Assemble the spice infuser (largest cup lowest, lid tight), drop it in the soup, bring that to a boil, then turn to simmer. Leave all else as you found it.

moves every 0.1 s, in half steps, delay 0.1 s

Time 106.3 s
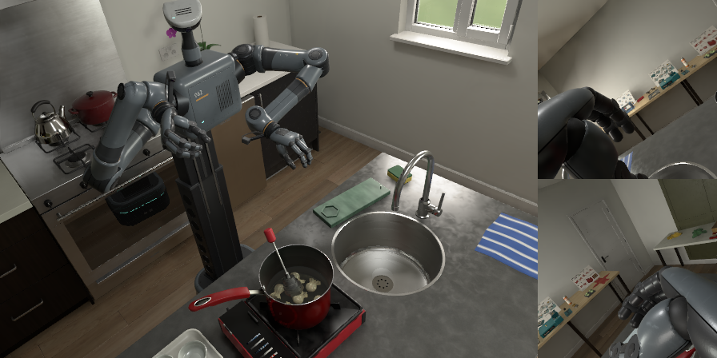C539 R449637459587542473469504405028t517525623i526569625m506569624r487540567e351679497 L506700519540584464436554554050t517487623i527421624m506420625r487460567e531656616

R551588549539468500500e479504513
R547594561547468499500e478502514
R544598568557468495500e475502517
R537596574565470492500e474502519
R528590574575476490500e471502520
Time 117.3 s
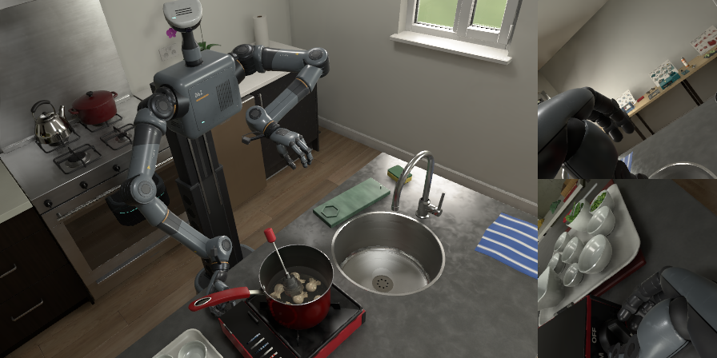C539 R439786442560527425424548456025t517524624i525566625m506566624r487540566e376697496 L507700519540584464436554554050t517487623i527421624m506420625r487460567e531656616

Rt500504499
R498502499t500503500
Rt500501500
hold
hold
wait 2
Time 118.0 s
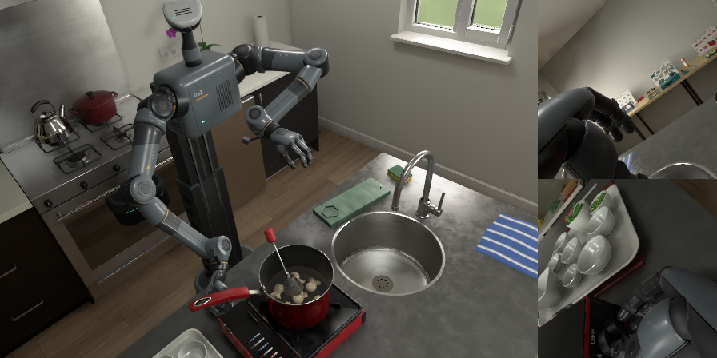C539 R438787442560527425424548457022t517528624i525566625m506566624r487540567e376697496 L506700519540584464436554554050t517487623i527421624m506420625r487460567e531656616

hold
hold
Rt500499501
hold
hold
hold
hold
Rt500499500
hold
hold
hold
Rt500498500
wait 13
Rt501500500
hold
hold
hold
hold
hold
hold
hold
hold
hold
hold
Rt500499500
hold
hold
hold
hold
Rt500501500
hold
hold
hold
hold
hold
hold
hold
Rt500499500
hold
hold
hold
hold
hold
Rt500501500
hold
hold
hold
hold
hold
hold
hold
hold
hold
hold
Rt501500500
hold
hold
hold
hold
hold
Rt500500501
hold
hold
Rt500499500
hold
hold
hold
hold
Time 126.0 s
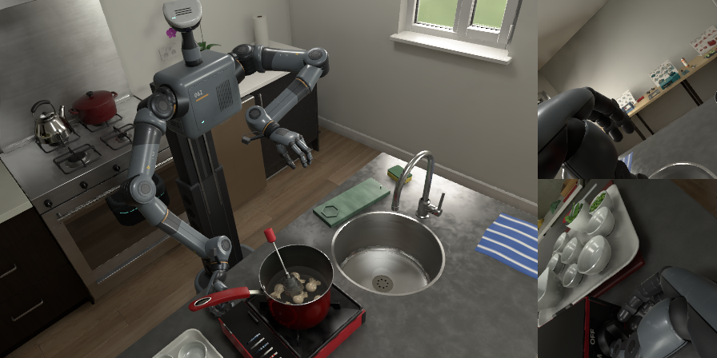C539 R438787442560527425424548457022t517527623i525566625m506566624r487540567e375697496 L506700519540584464436554554050t517487623i527421624m506420625r487460567e531656616

hold
hold
Rt500499499
hold
hold
hold
hold
hold
Rt500500501
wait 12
Rt499500500
hold
hold
hold
hold
hold
Rt501500499
hold
hold
hold
Rt500500501
hold
hold
hold
hold
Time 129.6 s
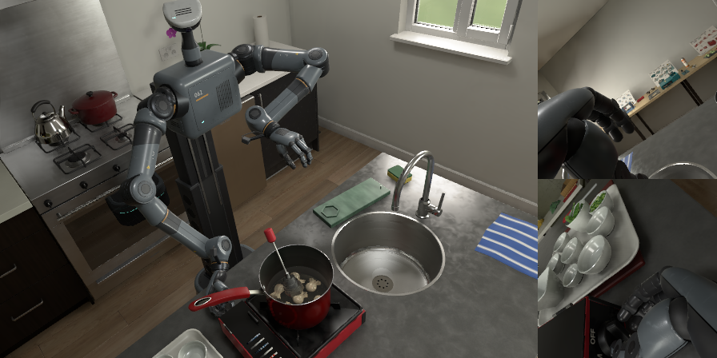C539 R438787442560527425424548457022t517527624i525566625m506566624r487540567e376697496 L506700519540584464436554554050t517487623i527421624m506420625r487460567e531656616

hold
hold
hold
hold
hold
hold
hold
Rt500499500
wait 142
Rt500499499
hold
Rt500499500
hold
Rt500501501
hold
hold
hold
hold
hold
hold
hold
hold
hold
hold
hold
hold
hold
hold
hold
Rt500500499
hold
hold
hold
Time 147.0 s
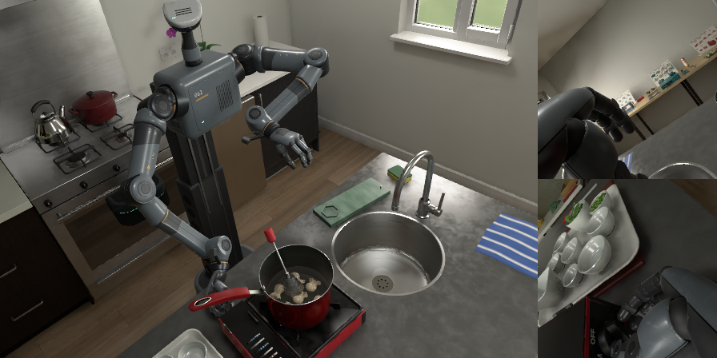C539 R438787442560527425424548457022t517528623i525566625m506566624r487540567e376697496 L506700519540584464436554554050t517487623i527421624m506420625r487460567e531656616

hold
Rt500500501
hold
hold
hold
hold
hold
hold
Rt500499500
hold
hold
hold
hold
hold
hold
hold
hold
hold
hold
hold
hold
hold
hold
Rt500499500
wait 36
Rt500498501
hold
hold
Rt500499500
hold
hold
hold
hold
hold
Rt501500500
hold
hold
hold
hold
hold
hold
hold
hold
hold
Rt500500499
hold
hold
hold
hold
Rt500500501
hold
hold
hold
hold
hold
Rt499500500
hold
hold
hold
hold
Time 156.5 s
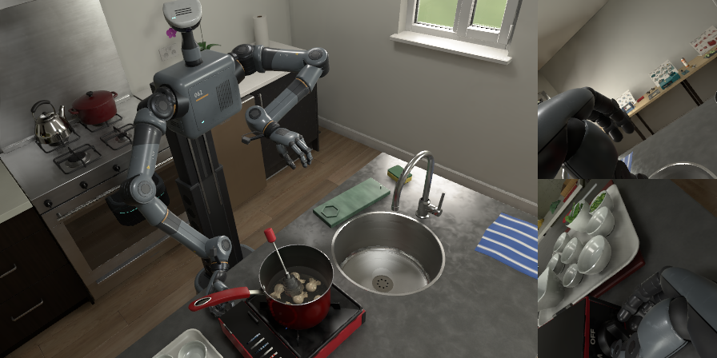C539 R438787442560527425424548457022t517527624i525566625m506566624r487540567e376697496 L506700519540584464436554554050t517487623i527421624m506420625r487460567e531656616

hold
hold
Rt501500500
hold
hold
hold
hold
hold
hold
hold
hold
hold
hold
hold
hold
hold
hold
hold
hold
hold
hold
Rt501499500
hold
hold
hold
hold
hold
hold
hold
hold
Rt499500500
Rt499500500
hold
hold
Rt501500500
hold
hold
hold
hold
hold
hold
hold
hold
hold
hold
hold
hold
hold
hold
hold
hold
hold
Rt500500501
hold
hold
hold
hold
hold
Rt500500499
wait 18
Rt500499501
hold
hold
hold
hold
hold
hold
hold
Rt501499499
hold
hold
hold
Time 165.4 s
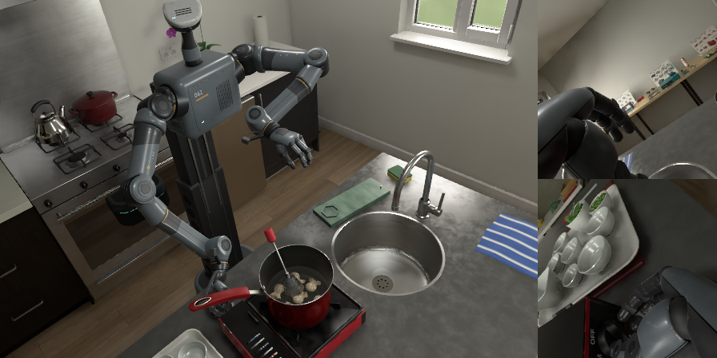C539 R438787442560527425424548457022t517527624i525566625m506566624r487540567e376697496 L506700519540584464436554554050t517487623i527421624m506420625r487460567e531656616

hold
hold
Rt500500501
hold
hold
hold
Rt499500500
hold
hold
hold
hold
hold
hold
hold
hold
hold
Rt500500499
hold
hold
hold
hold
Rt500500501
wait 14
Rt501499499
hold
hold
hold
Rt500500501
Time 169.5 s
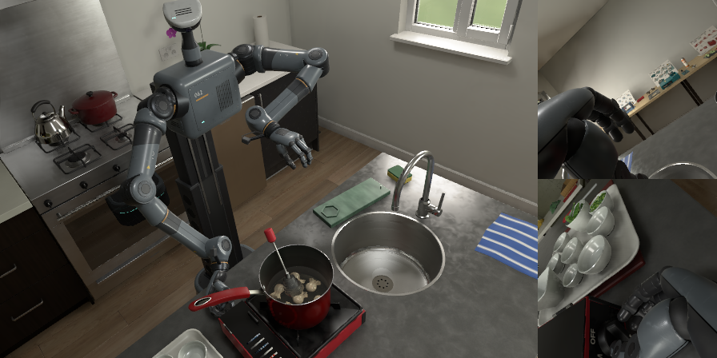C539 R438787442560527425424548457022t517527623i525566625m506566624r487540567e376697496 L506700519540584464436554554050t517487623i527421624m506420625r487460567e531656616

hold
hold
hold
hold
hold
Rt499499500
hold
hold
hold
hold
hold
hold
hold
hold
Rt500501500
hold
hold
hold
hold
Rt500499500
hold
hold
hold
hold
hold
hold
hold
Rt501500500
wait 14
Rt500500501
hold
hold
hold
hold
Rt500499499
hold
hold
hold
hold
hold
hold
hold
hold
hold
hold
Rt500500501
hold
hold
hold
hold
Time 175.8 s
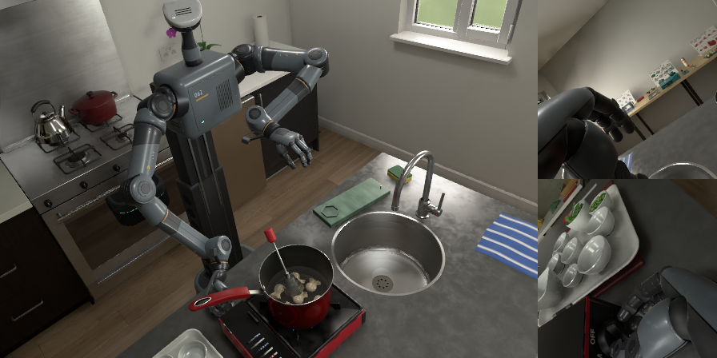C539 R438787442560527425424548457022t517528623i525566625m506566624r487540567e376697496 L506700519540584464436554554050t517487623i527421624m506420625r487460567e531656616

hold
hold
Rt500500499
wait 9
Rt500500501
hold
hold
hold
hold
Rt500499500
hold
hold
hold
hold
Rt501499499
hold
hold
hold
hold
Rt500500501
hold
hold
hold
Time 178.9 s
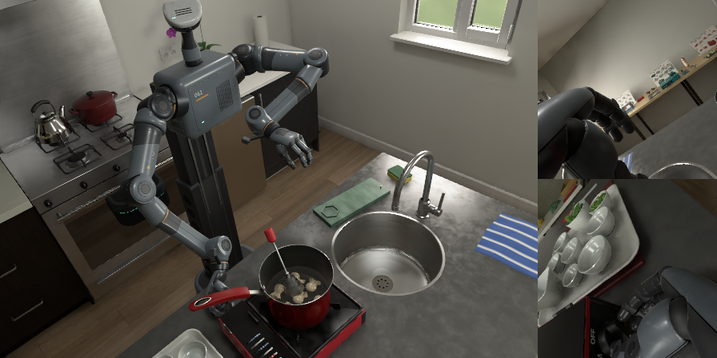C539 R438787442560527425424548457022t517527624i525566625m506566624r487540567e376697496 L506700519540584464436554554050t517487623i527421624m506420625r487460567e531656616

hold
Rt499500500
hold
hold
hold
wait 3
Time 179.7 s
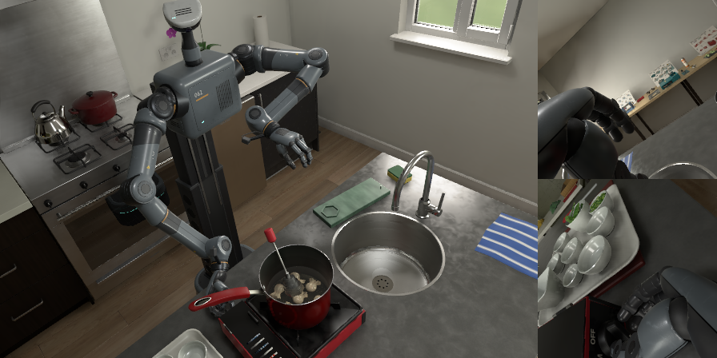C539 R438787442560527425424548457022t517527624i525566625m506566624r487540567e376697496 L506700519540584464436554554050t517487623i527421624m506420625r487460567e531656616

hold
hold
hold
hold
hold
hold
hold
hold
hold
Rt501500500
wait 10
Rt500500499
hold
hold
hold
Rt500500501
hold
hold
hold
hold
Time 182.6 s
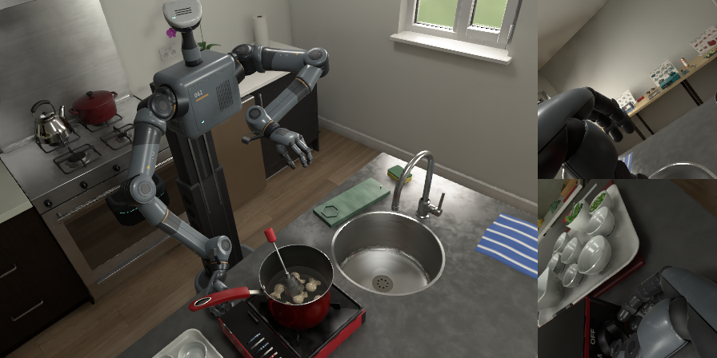C539 R438787442560527425424548457022t516527624i525566625m506566624r487540567e376697496 L506700519540584464436554554050t517487623i527421624m506420625r487460567e531656616

hold
Rt499499500
hold
hold
hold
hold
hold
hold
hold
Rt501500500
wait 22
Rt500499501
hold
hold
hold
Rt501499500
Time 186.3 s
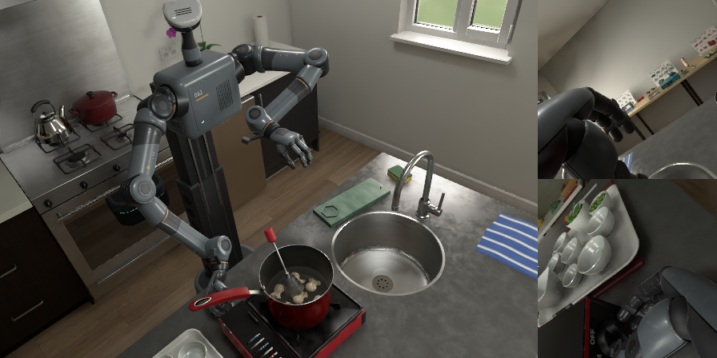C539 R438787442560527425424548457022t517527624i525566625m506566624r487540567e375697496 L506700519540584464436554554050t517487623i527421624m506420625r487460567e531656616

hold
hold
Rt501499499
hold
hold
hold
hold
Rt500500501
hold
hold
Rt499500500
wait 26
Rt500500499
hold
hold
Rt500500501
Rt500500501
hold
hold
hold
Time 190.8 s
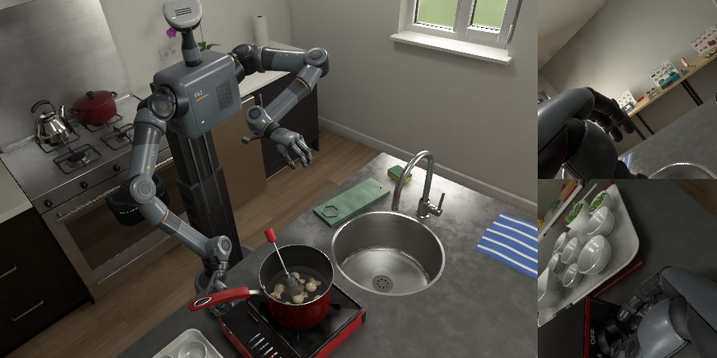C539 R438787442560527425424548457022t517527623i525566625m506566624r487540567e376697496 L506700519540584464436554554050t517487623i527421624m506420625r487460567e531656616

hold
hold
hold
hold
hold
hold
hold
Rt500499500
hold
hold
hold
hold
hold
hold
hold
hold
Rt501499500
hold
hold
hold
hold
hold
hold
hold
hold
Rt499500500
hold
hold
hold
hold
hold
hold
Rt501500501
hold
hold
hold
hold
hold
hold
Rt500499499
hold
hold
hold
hold
hold
hold
hold
hold
hold
Rt500500501
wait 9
Rt500500499
hold
hold
hold
hold
hold
hold
hold
Rt500500501
hold
hold
hold
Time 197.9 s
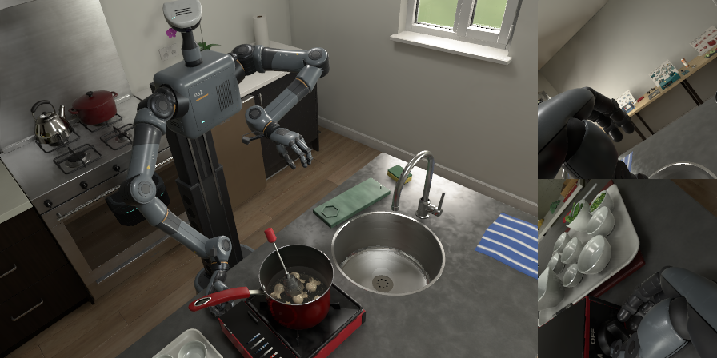C539 R438787442560527425424548457022t517528624i525566625m506566624r487540567e376697496 L506700519540584464436554554050t517487623i527421624m506420625r487460567e531656616

hold
hold
hold
hold
hold
hold
hold
Rt500500499
hold
hold
hold
hold
hold
hold
Rt500500501
hold
hold
hold
hold
hold
hold
Rt500499500
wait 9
Rt501499499
hold
hold
hold
hold
Rt500500501
hold
Rt499500501
hold
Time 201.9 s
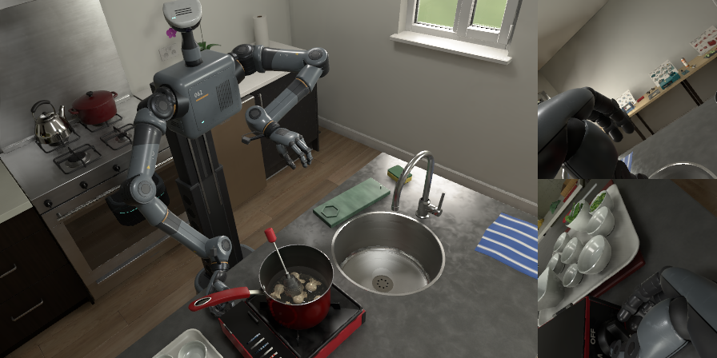C539 R438787442560527425424548457022t517527623i525566625m506566624r487540567e376697496 L506700519540584464436554554050t517487623i527421624m506420625r487460567e531656616

hold
hold
hold
hold
hold
hold
hold
hold
Rt500501500
hold
hold
hold
hold
hold
hold
Rt500500499
hold
hold
hold
hold
hold
Rt500499501
Rt500500501
hold
hold
Rt500499500
hold
hold
hold
hold
hold
hold
hold
hold
hold
hold
Rt500499500
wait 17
Rt500498501
hold
hold
Rt500499500
hold
hold
hold
hold
Rt501500500
hold
hold
hold
hold
hold
hold
hold
hold
hold
hold
Rt500500499
hold
hold
hold
Rt500500501
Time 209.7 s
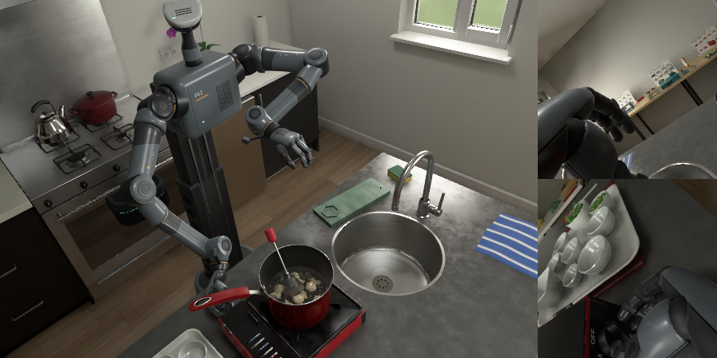C539 R438787442560527425424548457022t517527624i525566625m506566624r487540567e376697496 L506700519540584464436554554050t517487623i527421624m506420625r487460567e531656616

hold
hold
hold
hold
hold
hold
hold
hold
Rt499500500
hold
hold
hold
hold
hold
hold
Rt501500500
hold
hold
hold
hold
hold
hold
hold
hold
hold
hold
hold
hold
hold
Rt501499500
hold
hold
hold
hold
hold
hold
hold
Rt500500499
Rt499500500
hold
hold
hold
Rt501500500
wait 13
Rt500500501
hold
hold
hold
hold
hold
Rt500500499
hold
hold
Rt500499500
